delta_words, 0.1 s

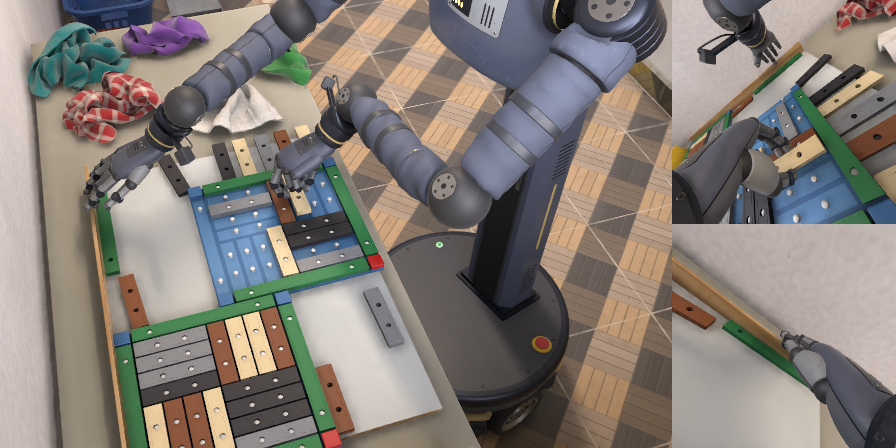R -379 1021 998, -9 100 -3, -95 -9 -31, 13, tips 57 100 79, 27 135 106, 5 120 124, -17 132 108, -41 117 91. L -79 1019 1031, -6 100 -2, 94 6 32, 23, tips 15 -29 124, 24 -66 126, 7 -66 125, -11 -43 56, -22 -42 51. Base. Camera 1810, 0 74 68, 100 0 0

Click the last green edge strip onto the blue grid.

R left 3 up 1 tipaway 0 close 13t480480515i502478514m500419449r507403469l516425495 L down 1 close 14t502484495i499509498m500507498r500500500l501501501 B500500500
